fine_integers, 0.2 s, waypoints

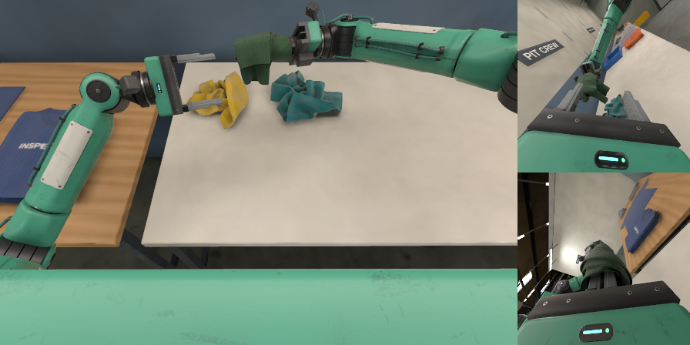R 674 -10 329, -22 98 0, 53 12 -84, 4. L 571 97 325, 26 -97 -4, -53 -11 -84, 77. Base. Head 0 57. Camera 126 1 663, 54 0 -84, 0 -100 0
67361,-966,32930,-14514,-6151,-2784,361,57112,9656,32483,8562,-19443,20142,7725,0,0,0,-16,10001

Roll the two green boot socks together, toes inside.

66578,-1205,32025,-14686,-5651,-2257,0,57541,9349,32629,10390,-19387,18834,7725,4,1,1,-20,10000
